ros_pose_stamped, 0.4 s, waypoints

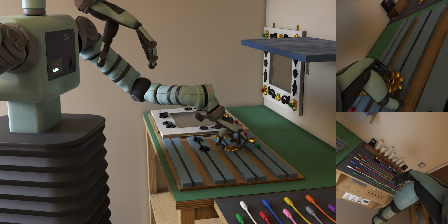R 398 -395 394, 0 0 -100, 100 0 0, 81, tips 13 -10 103, 18 89 104, 3 90 105. L 556 204 22, 0 0 -100, -100 3 0, 28, tips 13 -12 91, 13 -67 91, 5 -37 58. Base. Camera 638 -1148 495, -21 95 -24, 98 21 -3
right_pose: {position: {x: 0.3984, y: -0.3951, z: 0.3939}, orientation: {x: -0.708, y: -0.706, z: -0.002, w: 0.000}}
right_gripper: {position: 0.0806}
right_thumb: {thumb_x: 0.0126, thumb_y: -0.0103, thumb_z: 0.1033}
right_index: {index_x: 0.0178, index_y: 0.0890, index_z: 0.1043}
right_middle: {middle_x: 0.0034, middle_y: 0.0896, middle_z: 0.1053}
left_pose: {position: {x: 0.5557, y: 0.2041, z: 0.0216}, orientation: {x: 0.695, y: -0.719, z: -0.001, w: 0.001}}
left_gripper: {position: 0.0279}
left_thumb: {thumb_x: 0.0130, thumb_y: -0.0116, thumb_z: 0.0910}
left_index: {index_x: 0.0130, index_y: -0.0673, index_z: 0.0913}
left_middle: {middle_x: 0.0052, middle_y: -0.0369, middle_z: 0.0575}
base: {forward: 0.0000, left: 0.0000, turn_left: 0.000}

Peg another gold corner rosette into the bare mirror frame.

right_pose: {position: {x: 0.3983, y: -0.3951, z: 0.3940}, orientation: {x: -0.708, y: -0.706, z: -0.002, w: 0.000}}
left_pose: {position: {x: 0.5557, y: 0.2046, z: 0.0269}, orientation: {x: 0.695, y: -0.719, z: -0.001, w: 0.000}}
left_gripper: {position: 0.0129}
left_thumb: {thumb_x: 0.0130, thumb_y: -0.0186, thumb_z: 0.0890}
left_index: {index_x: 0.0140, index_y: -0.0593, index_z: 0.0894}
left_middle: {middle_x: 0.0052, middle_y: -0.0369, middle_z: 0.0559}
base: {forward: 0.0000, left: -0.0001, turn_left: 0.000}
